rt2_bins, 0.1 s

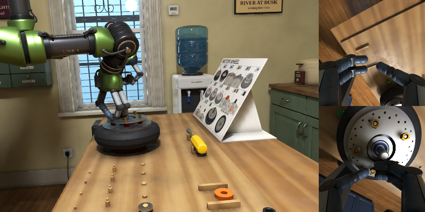R 404 -23 107, 1 0 -100, 69 -72 1, 10, tips 0 -14 129, 12 12 131, -12 12 131. L 445 361 169, 0 0 -100, 87 -49 0, 16, tips 0 17 129, 12 -16 131, -12 -15 131. Base. Camera 486 -800 284, 7 98 -18, 100 -8 -4

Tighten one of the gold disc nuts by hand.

0 128 128 128 127 128 129 238 128 128 128 128 128 128 128 128 128 128 128 128 128 128 128 222 128 128 128 128 128 128 128 128 128 128 128 128
